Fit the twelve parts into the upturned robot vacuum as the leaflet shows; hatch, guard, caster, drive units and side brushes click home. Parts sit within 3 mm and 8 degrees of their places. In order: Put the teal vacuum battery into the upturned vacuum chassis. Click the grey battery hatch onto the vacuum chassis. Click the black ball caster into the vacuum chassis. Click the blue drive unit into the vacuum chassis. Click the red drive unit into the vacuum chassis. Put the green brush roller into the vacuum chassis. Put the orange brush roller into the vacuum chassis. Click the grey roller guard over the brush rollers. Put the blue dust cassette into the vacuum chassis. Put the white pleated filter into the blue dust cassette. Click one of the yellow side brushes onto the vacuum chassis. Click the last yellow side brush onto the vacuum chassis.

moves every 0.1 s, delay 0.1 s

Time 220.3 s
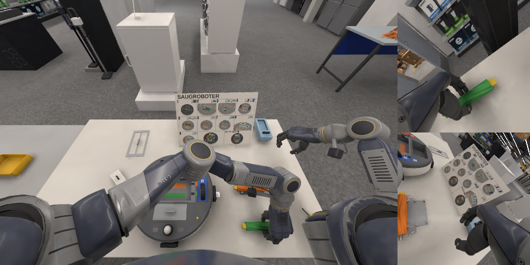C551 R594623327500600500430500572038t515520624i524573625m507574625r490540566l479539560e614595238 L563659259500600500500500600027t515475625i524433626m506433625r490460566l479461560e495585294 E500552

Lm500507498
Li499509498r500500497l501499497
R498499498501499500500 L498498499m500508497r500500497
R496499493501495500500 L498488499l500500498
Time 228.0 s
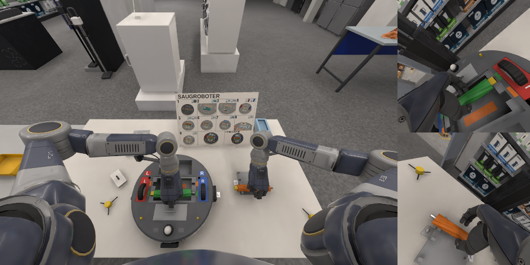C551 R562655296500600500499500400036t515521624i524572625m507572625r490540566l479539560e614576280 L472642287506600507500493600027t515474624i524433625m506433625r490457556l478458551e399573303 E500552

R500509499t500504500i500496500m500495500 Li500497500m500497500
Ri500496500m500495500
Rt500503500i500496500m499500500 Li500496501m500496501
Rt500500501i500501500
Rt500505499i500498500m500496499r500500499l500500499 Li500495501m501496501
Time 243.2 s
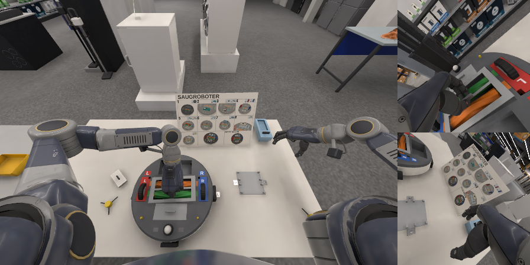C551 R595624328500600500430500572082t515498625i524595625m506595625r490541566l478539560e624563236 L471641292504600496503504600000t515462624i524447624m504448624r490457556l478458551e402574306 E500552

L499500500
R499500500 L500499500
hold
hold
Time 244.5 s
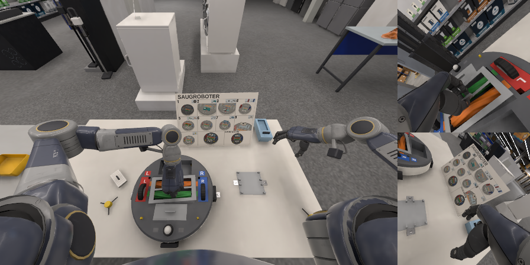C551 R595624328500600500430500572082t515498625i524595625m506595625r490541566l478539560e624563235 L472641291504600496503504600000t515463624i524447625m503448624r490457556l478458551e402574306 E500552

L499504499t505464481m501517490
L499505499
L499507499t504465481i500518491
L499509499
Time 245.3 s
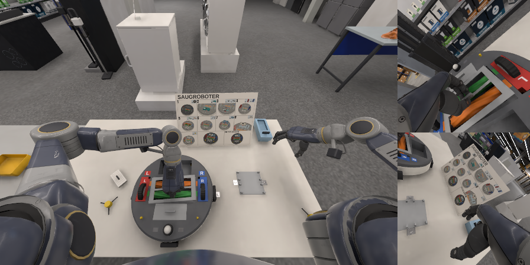C551 R594624328499600500430499572082t515498625i524595625m506595625r490541566l478539560e624563236 L472642292505600496503504600000t518463624i527448624m507450623r490457556l478458551e402575306 E500552

L496518501i493514493
L498500501500500500500
L497500501
hold
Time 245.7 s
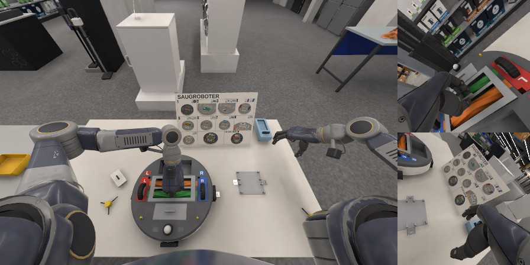C551 R594624328500600500431500572082t515498625i524595625m506595625r490541566l478539560e624563236 L472641292505600497503503600000t518464624i528449624m507449624r490457556l478458551e402575306 E500552

hold
hold
hold
L498498500t503463481m498517490
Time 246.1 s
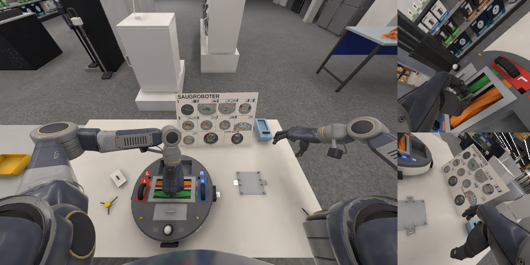C551 R595624328500600500430499572082t515498625i524595625m506595625r490541566l478539560e624563235 L472642291505600496503504600000t518463624i528449624m507449624r490457556l478458551e402576305 E500552

L498497500
hold
hold
hold
L499495499t503466483i493512494m499516490
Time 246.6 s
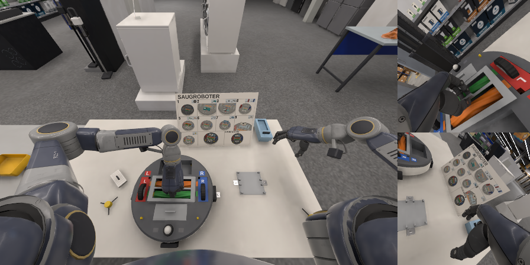C551 R595624328500600500430500572082t515498625i524595625m506595625r490541566l478539560e624563235 L472641291505600496503504600000t518463624i528449624m505449624r490457556l478458551e402575305 E500552

L499491499t502468485i493511495m499515491
L499490499t502470486
L499491499t502472488m498514492
L499494499t501473488e501494502
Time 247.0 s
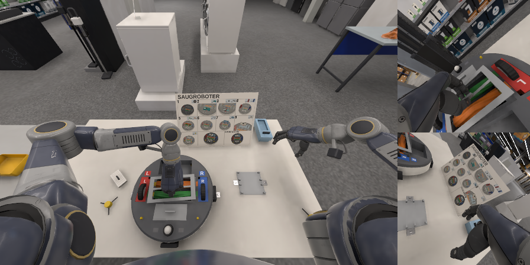C551 R595624328500600500430500572082t515498625i524595625m506595625r490541566l478539560e624563235 L472638291505600496503504600000t518463624i524447625m507449624r490457556l478458551e401574305 E500552

Lt501474488m498513492
Lt500474489i497512495
hold
L500501499500501500500t500475489m500512493
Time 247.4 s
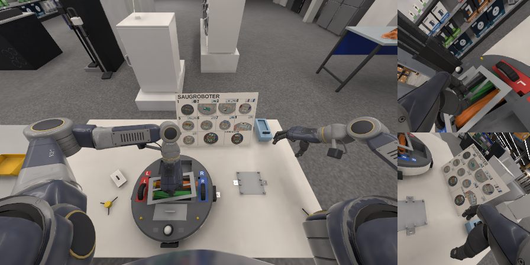C551 R595624328500600500430500572082t515498625i524595625m506595625r490541566l478539560e624563235 L472636292505600496503504600000t518463624i524446625m505450624r490457556l478458551e401572306 E500552

L500503498501503500500
L500504498502505500500
L500504498502507499500
L500505498501507499500
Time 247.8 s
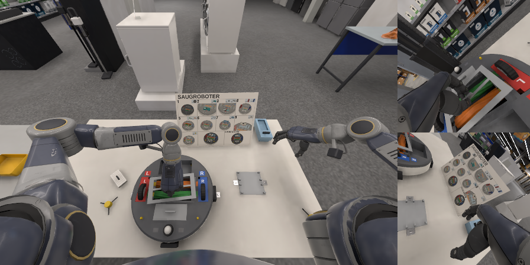C551 R595624328500600500430500572082t515498625i524595625m506595625r490541566l478539560e624563235 L472637291504600497507502600000t518463624i524447625m508449624r490457556l478458551e403573306 E500552

L500505498501506500500t499475489i497511495
L500505499502506500500
L499505499
L499505499i497510496m497513492
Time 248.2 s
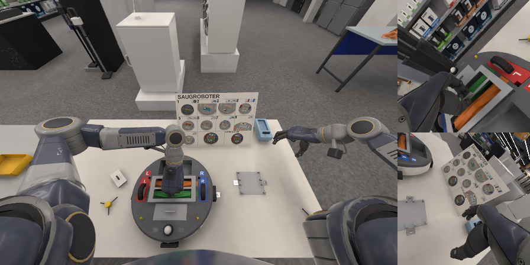C551 R595624328500600500430500572082t515498625i524595625m506595625r490541566l478539560e624563235 L472640291505600499517500599000t518463624i524447625m508449624r490457556l478458551e405573308 E500552

L499505499
L499505499
L500506499m500511493
L500508499
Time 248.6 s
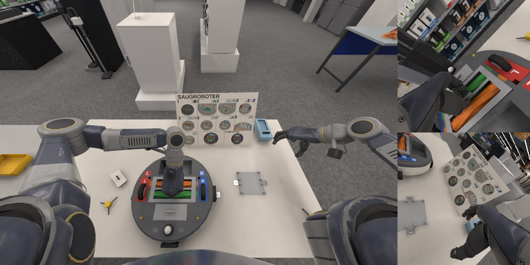C551 R595624328500600500430500572082t515498625i524595625m506595625r490541566l478539560e624563235 L472642291505600499518500598000t518463624i524446625m504450624r490457556l478458551e405574308 E500552

L500510499t501475489i497512495m500510495
L499512499
L499514499
L499500499
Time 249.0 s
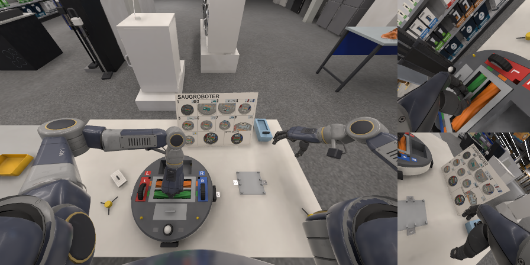C551 R594624328500600500430499572082t515498625i524595625m506595625r490541566l478539560e624563236 L472642292504600499518500598000t518462624i524447625m506449624r490457556l478458551e405575308 E500552

hold
L500501499
hold
hold
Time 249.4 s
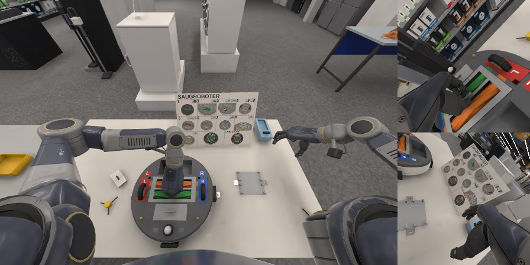C551 R595624328500600500430500572082t515498625i524595625m506595625r490541566l478539560e624563235 L472641291505600499518500598000t518463624i524446625m504449624r490457556l478458551e405575307 E500552

hold
L500499498
L500498498
hold
hold
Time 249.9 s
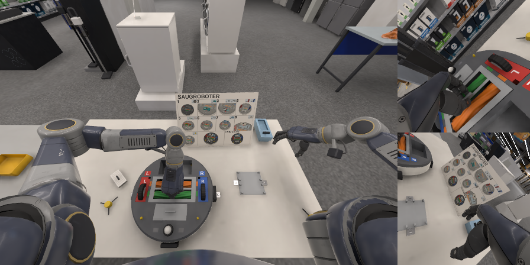C551 R595624328500600500430500572082t515498625i524595625m506595625r490541566l478539560e624563235 L472641291505600499518500598000t518463624i524446625m504450624r490457556l478458551e405575307 E500552

hold
L500495499
L500491499
L500490499
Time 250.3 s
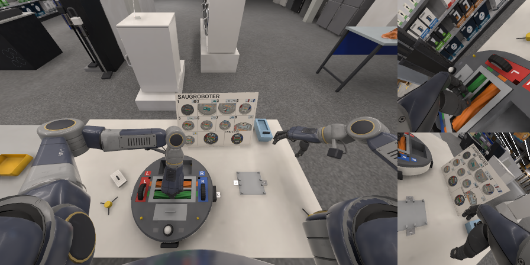C551 R595624328500600500430500572082t515498625i524595625m506595625r490541566l478539560e624563235 L472641291505600499518500598000t518463624i524446625m504450624r490457556l478458551e405575307 E500552

L499492499
hold
L499499499
hold
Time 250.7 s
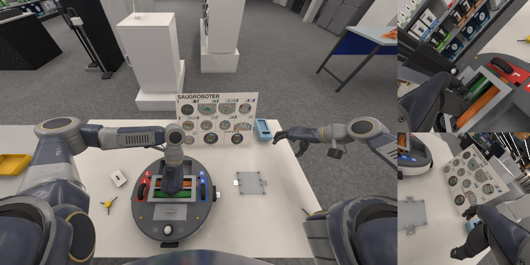C551 R595624328500600500430500572082t515498625i524595625m506595625r490541566l478539560e624563235 L472637291505600499518500598000t518463624i524446625m504449624r490457556l478458551e405573308 E500552

hold
L499501499
L498503500499500500500
L498505500498500499500
L498505499498500499500
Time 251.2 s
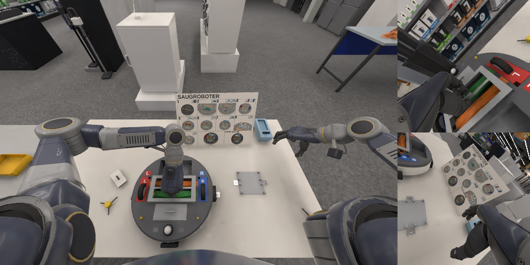C551 R595624328500600500430500572082t515498625i524595625m506595625r490541566l478539560e624563235 L472638291505600498518501598000t518463624i524446625m504449624r490457556l478458551e405574308 E500552

L498505499
L499505499
L499505499e502499501
L499505499
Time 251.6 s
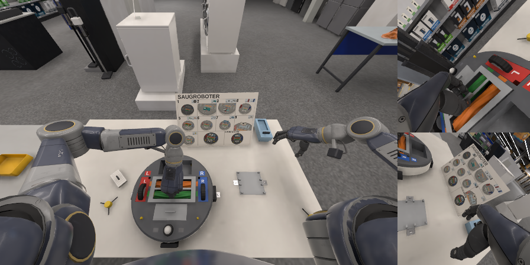C551 R595624328500600500430500572082t515498625i524595625m506595625r490541566l478539560e624563235 L472641291506600496518503598000t518463624i524446625m504449624r490457556l478458551e405576307 E500552

L499505500
L499506499
L499508499
L499510499
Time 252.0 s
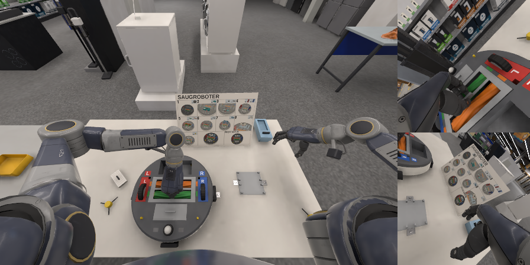C551 R594624328500600500430500572082t515498625i524595625m506595625r490541566l478539560e624563235 L472642291505600497518502598000t518463624i524447625m504450624r490457556l478458551e405576307 E500552

L499513499
L499515499
L499500499
hold
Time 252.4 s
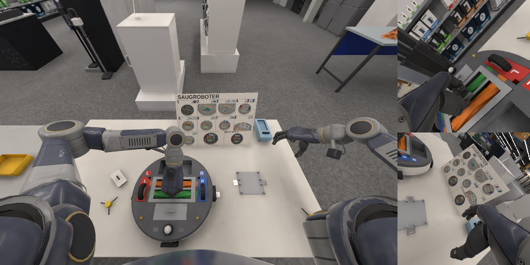C551 R594624328500600500430499572082t515498625i524595625m506595625r490541566l478539560e624563236 L472642292505600497518502598000t518462624i524447625m504450624r490457556l478458551e405576308 E500552

L499501499
hold
hold
hold
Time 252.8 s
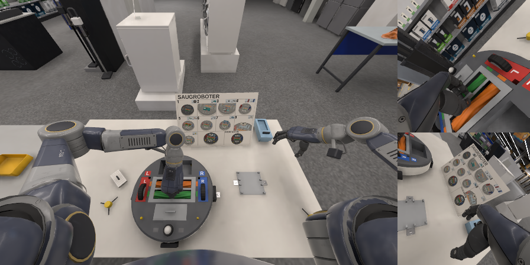C551 R595624328500600500430500572082t515498625i524595625m506595625r490541566l478539560e624563235 L472642291505600497518502598000t518463624i524446625m504449624r490457556l478458551e405576307 E500552

L499499499
L499498499
hold
hold
hold
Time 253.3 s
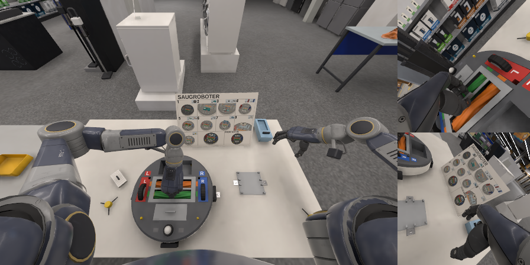C551 R595624328500600500430500572082t515498625i524595625m506595625r490541566l478539560e624563235 L472641291506600497518502598000t518463624i524446625m504449624r490457556l478458551e405576307 E500552

hold
L499500499t500480492i497509496m501508495
Lt500493498i499503499m501503499
Lt500501500i500499500m500499500
Lt500502500i501498500m500498500
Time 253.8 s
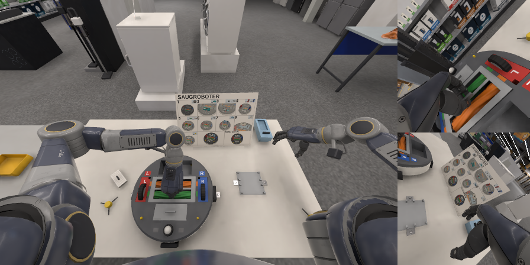C551 R595624328500600500430500572082t515498625i524595625m506595625r490541566l478539560e624563235 L472641291506600497518502598001t518463624i523446625m504449624r490457556l478458551e405576307 E500552

Lt500503500i501497500m499497500
Lt500504500i500496500m499496500
Lt499505500i500495500m500493500r500502504l501502503
Lt498505500i500495500m502494500r500501503l500501503
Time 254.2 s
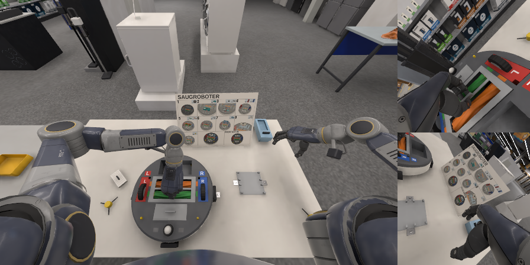C551 R595624328500600500430500572082t515498625i524595625m506595625r490541566l478539560e624563235 L472641291506600497518502598007t518466624i524443625m503445625r490457556l478458551e405576307 E500552

Lt497505501i500495501m502495501r500502507l500501504
Lt497505501i500495501m502497501r500501504l500501502
Lt497505501r500500504l501502504
L500499499501496501500t497505501i500496501m501499500r500500502
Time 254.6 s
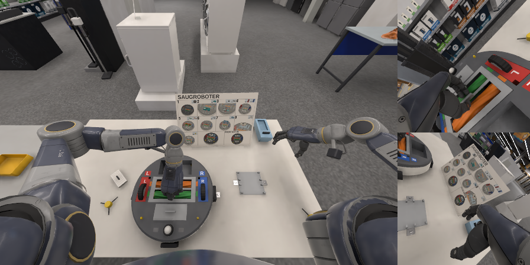C551 R595624328500600500430500572082t515498625i524595625m506595625r490541566l478539560e624563235 L472641291505600497518502598013t516468624i524440625m505439625r490459562l478460555e405576307 E500552

L500498500501493503500i500496501r500500502l501501503
L499498501502490504500t499504501i500498500r500500502
L499498501502489504500t500501501i500502500r500500502l500500502
L498498500501493502500t501497500r500501501e497495499
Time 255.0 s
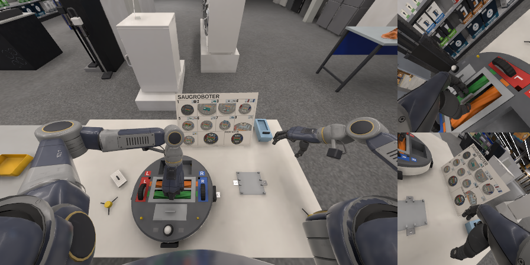C551 R594624328500600500430500572082t515498625i524595625m506595625r490541566l478539560e624563235 L472641292501600499506501600021t513473625i524436626m506438625r490459565l479461559e404576306 E500552

L499499499t502495500r500501501
Lt502496499
L499500498500500500500
hold
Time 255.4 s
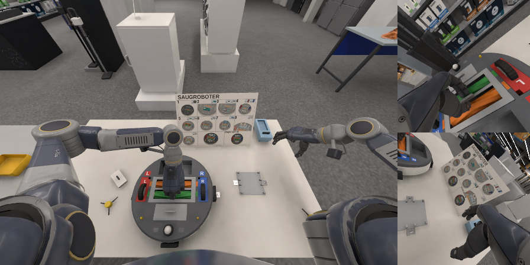C551 R595624328500600500430500572082t515498625i524595625m506595625r490541566l478539560e624563235 L471640292500600500502500600015t515468624i524438626m506438625r490460566l478461560e403574306 E500552

L499500499t500496500i500506500m500504500
Lm500505500
Lt500496500i500507499m500505500
L499500499501500500500t500496500i500507499m500505500
Lt500496500m500505500
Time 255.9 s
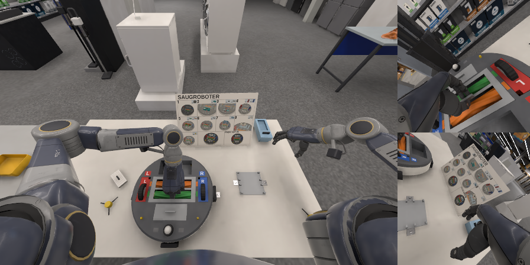C551 R595624328500600500430500572082t515498625i524595625m506595625r490541566l478539560e624563235 L471640292500600500502500600006t515465624i524444626m506443625r490460566l478461560e403575306 E500552

Lt500501500i500501500m500505500
Lt501492497i498505498m500503498l501500499
L499502500t503476490i497512495m499510494r500500497l501499498
L499504500t505463481i495519491m499516489l501500497
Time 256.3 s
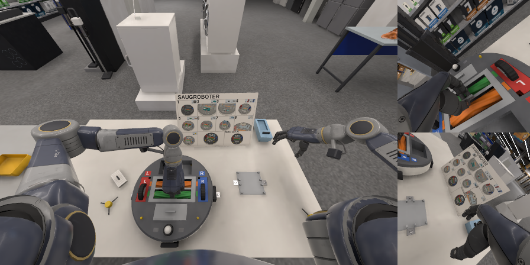C551 R595624328500600500430500572082t515498625i524595625m506595625r490541566l478539560e624563235 L471640292500600500502500600003t515464625i524446626m506446626r490460566l479461560e403574306 E500552

L499505500t505462478i495521489m499518488r500500497
L499507499m499518489r500500497l501500497
L499509499i494520490r500500497
L499510500t506462479r500500497l501500498
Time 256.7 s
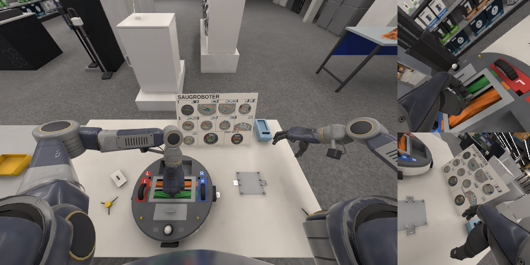C551 R595624328500600500430500572082t515498625i524595625m506595625r490541566l478539560e624563235 L471641292500600500502500600000t515462623i523447625m506447624r490460562l479461556e403575306 E500552

L499512500r500500497l500500498
L499513500
L499515500r500499497l500500498
L499500500
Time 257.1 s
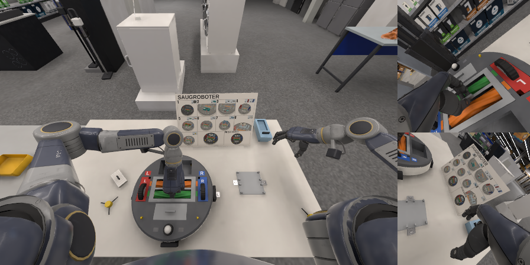C551 R594625328500600500430499572082t515498625i524595625m506595625r490541566l478539560e624563236 L471642292500600500502500600000t516462623i524448625m507448623r490460559l479461554e403576307 E500552

hold
Lr499499499l500499499
hold
hold
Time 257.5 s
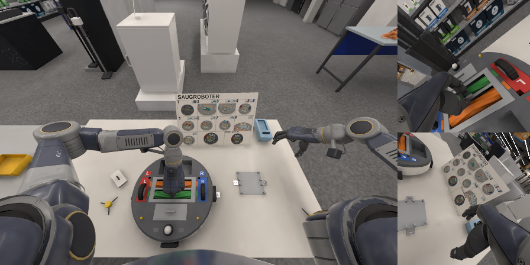C551 R594624328500600500430500572082t515498625i524595625m506595625r490541566l478539560e624563235 L472641292500600500502500600000t516462624i524447625m507447624r490459557l479460552e403576306 E500552

Lr500499499l500499499
hold
L499500500
L499499500
L499498500
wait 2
Lt502478490i497512495m498511494r500499500
Lt500498500i500501500m500501500r500500499
Lt500501500i500499500m501499500r500501500
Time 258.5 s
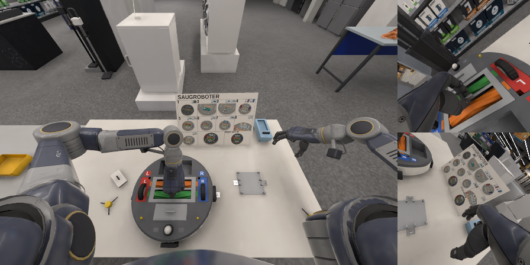C551 R595624328500600500430500572082t515498625i524595625m506595625r490541566l478539560e624563235 L472641292500600500502500600000t516462624i525447625m506447624r490458556l478459551e403576306 E500552

Lt500502500i500497500m501498500r500501500
Lt500503499i500497499m500497499
Lt500505499i499494499m500495499r500500502l500501501
Lt500503500i499494499m500494500r500501506l500501503
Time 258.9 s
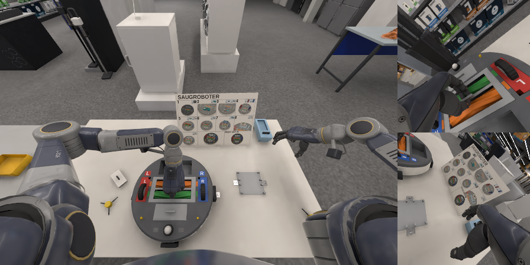C551 R595624328500600500430500572082t515498625i524595625m506595625r490541566l478539560e624563235 L472641292500600500502500600006t516464624i525444626m507444625r490459556l478459551e403576306 E500552

Li499496500m500496501r500501504l501502504
Lr500501503l501501505
Lr500500502
L499495499l500500503
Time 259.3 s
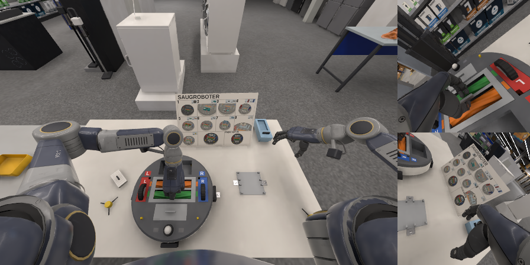C551 R595624328500600500430500572082t515498625i524595625m506595625r490541566l478539560e624563235 L472641292500600500502500600014t516468624i524438625m507438625r490460561l479461555e403575306 E500552

L499484499r500500502l500500503
L497477500500496500500t499503500i500497500m500497500r500500502l500500502
L495477501500489500500r500500502e485488492
L491480503500484500500r500500502e479489486
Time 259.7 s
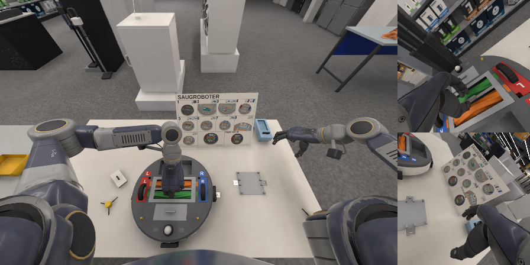C551 R594624328500600500430500572082t515498625i524595625m506595625r490541566l478539560e624563235 L471635292500600500499500600015t515468624i524438625m507438625r490460563l478461559e401573305 E500552

L487485506500482500500r500500502e476493481
L484489507500482499500e476493478
L482491508500482499500e476495475
L481492509500481500500l500500501e478497474
